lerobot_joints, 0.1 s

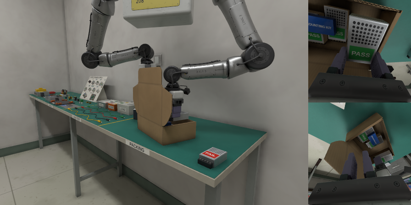R joints -19 34 -97 133 -31 -94 69, -69 -78 242, 14 10 -99, -37 93 5, 17. L joints 5 31 -88 115 6 -84 42, 86 81 118, 0 0 -100, 71 70 0, 56. Torso joints 672. Base. Camera 838 205 292, -95 -26 -16, -27 96 0
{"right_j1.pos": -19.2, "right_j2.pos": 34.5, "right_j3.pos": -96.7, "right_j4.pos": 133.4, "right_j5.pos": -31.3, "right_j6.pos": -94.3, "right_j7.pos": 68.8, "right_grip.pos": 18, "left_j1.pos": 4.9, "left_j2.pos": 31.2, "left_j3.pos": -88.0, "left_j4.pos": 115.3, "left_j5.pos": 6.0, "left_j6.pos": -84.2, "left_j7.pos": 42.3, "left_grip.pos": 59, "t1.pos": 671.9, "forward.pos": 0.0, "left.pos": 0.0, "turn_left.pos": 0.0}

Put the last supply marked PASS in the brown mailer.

{"right_j1.pos": -14.2, "right_j2.pos": 42.8, "right_j3.pos": -100.6, "right_j4.pos": 140.1, "right_j5.pos": -31.2, "right_j6.pos": -92.3, "right_j7.pos": 59.4, "right_grip.pos": 18, "left_j1.pos": 5.0, "left_j2.pos": 30.9, "left_j3.pos": -88.0, "left_j4.pos": 114.7, "left_j5.pos": 6.2, "left_j6.pos": -83.9, "left_j7.pos": 42.2, "left_grip.pos": 47, "t1.pos": 670.9, "forward.pos": 0.0, "left.pos": 0.0, "turn_left.pos": 0.0}
